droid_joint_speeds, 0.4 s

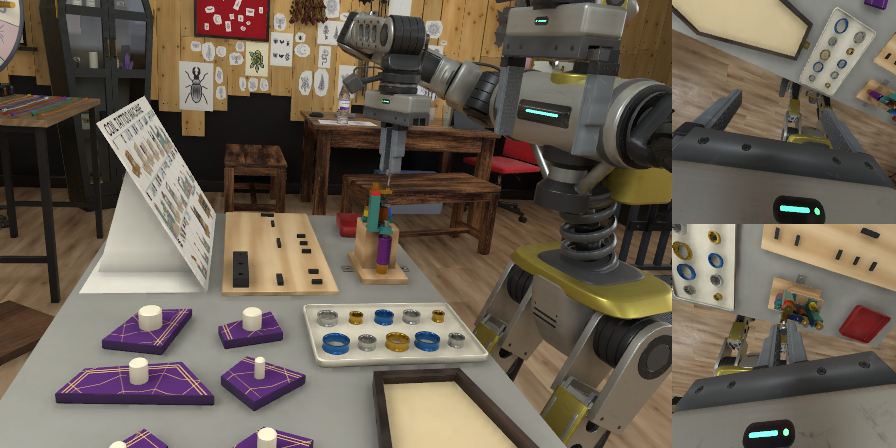R joints 116 41 -96 127 -67 87 -113, 311 -117 206, 0 0 -100, 30 -95 -1, 11. L joints 131 61 -95 114 122 -109 59, 328 252 319, 0 0 -100, 0 -100 0, 110. Torso joints 402. Base. Camera 728 706 383, -35 -89 -30, -94 35 7

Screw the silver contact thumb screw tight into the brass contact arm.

[0.02, 0.00, 0.03, -0.02, 0.04, 0.03, -0.01, 1.00, 0.00, 0.00, 0.00, 0.00, 0.00, 0.00, 0.00, 0.00, 0.000, 0.000, 0.000, 0.000]
